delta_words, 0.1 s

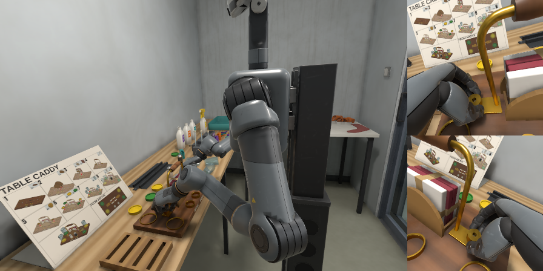R -111 497 931, -10 94 -34, -99 -6 10, 20, tips 16 30 123, 25 67 124, 6 66 124, -13 40 60. L -180 496 711, -8 94 33, 100 6 6, 19, tips 17 -31 123, 25 -65 124, 6 -67 124, -13 -41 59. Base. Camera 545, -2 27 96, 100 6 0

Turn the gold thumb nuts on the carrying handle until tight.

R left 1 up 1 near 1 cw 25 close 15t502510497i500495499m500495499r500501498 L right 1 away 1 tipaway 1 cw 25 close 15t501494498i499507498m500503499r500499497 B500500500
